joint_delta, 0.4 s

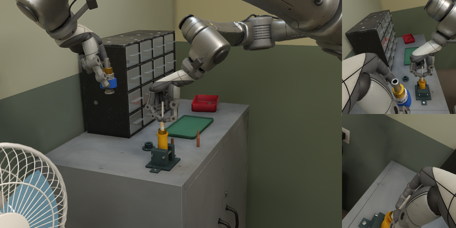R joints 77 20 -65 98 -137 78 -98, 553 171 1022, 0 22 -98, 97 22 5, 0, tips 18 41 120, 20 57 121, 7 49 67, -11 47 61. L joints 103 84 -103 94 151 -64 -37, 573 342 1165, -33 -21 -92, -54 84 0, 19, tips 15 -27 134, 16 -74 135, 7 -49 68, -11 -47 60. Torso joints 781. Base. Camera -66 1000 1364, 55 -78 -30, -82 -57 -2

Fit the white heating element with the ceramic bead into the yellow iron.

R492494490489494493498500t500505499i501496499m500500500r500500500 L499497501493502496499485t499477494i503523493m500500499r500501500 T499 B500500500
